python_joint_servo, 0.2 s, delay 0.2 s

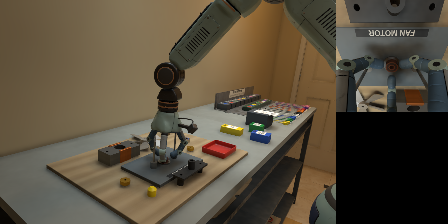R joints -16 33 102 -3 39 -42, 468 143 40, 0 0 -100, 49 87 0, 34, tips 0 -25 133, 21 12 133, -22 12 133. Torso joints 286. Base. Camera 44 697 353, 59 -77 -24, -78 -62 7
arm.servo_j([-0.287, 0.568, 1.780, -0.056, 0.679, -0.725])
arm.gripper.move(0.034)
arm.move_thumb(0.000, -0.025, 0.133)
arm.move_index(0.021, 0.012, 0.133)
arm.move_middle(-0.022, 0.012, 0.133)
torso.move(0.286)
base.move(0.000, 0.000, 0.000)

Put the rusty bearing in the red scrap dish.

arm.servo_j([-0.286, 0.579, 1.780, -0.057, 0.667, -0.725])
arm.gripper.move(0.016)
arm.move_thumb(0.000, -0.016, 0.133)
arm.move_index(0.013, 0.008, 0.133)
arm.move_middle(-0.013, 0.007, 0.133)
